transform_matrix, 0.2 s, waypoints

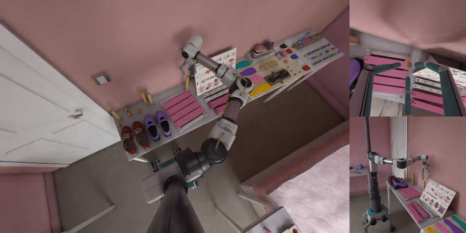R 629 -438 258, 9 0 -100, -24 -97 -2, 45, tips 0 -29 199, 25 14 199, -25 15 200. Base. Camera 39 -35 1146, 32 -15 -93, -44 -90 0
matrix: 0.968 -0.235 0.090 0.629 -0.237 -0.972 0.003 -0.438 0.086 -0.024 -0.996 0.258; gripper: 0.045; thumb: 0.000 -0.029 0.199; index: 0.025 0.014 0.199; middle: -0.025 0.015 0.200
base: 0.000 0.000 0.000

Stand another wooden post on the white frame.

matrix: 0.973 0.212 0.088 0.610 0.213 -0.977 0.005 -0.398 0.087 0.014 -0.996 0.271; gripper: 0.046; thumb: 0.000 -0.029 0.200
